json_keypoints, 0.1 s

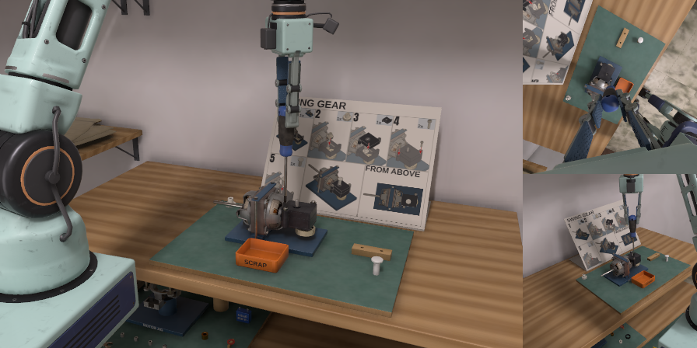R 507 -213 303, 2 -1 -100, -80 -60 -1, 31. Base. Camera -453 -464 533, 90 29 -34, 30 -95 0
{"arm": {"points": [505.5, -212.5, 423.0, 527.7, -198.0, 303.3, 487.3, -228.5, 302.8]}, "base": [0.0, 0.0, 0.000]}

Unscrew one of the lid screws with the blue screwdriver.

{"arm": {"points": [504.7, -212.1, 423.1, 516.6, -212.2, 303.2, 495.4, -215.2, 303.0]}, "base": [-0.1, 0.0, 0.000]}
